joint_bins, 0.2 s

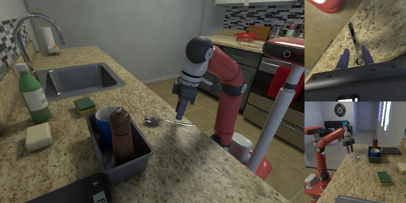R joints 19 -1 29 64 -7 110 41, 411 38 962, 14 -10 -98, 57 82 -1, 36. Torso joints 178. Camera 724 410 1279, -42 -76 -49, -88 48 0

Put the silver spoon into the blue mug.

130 123 125 143 131 117 126 84 128
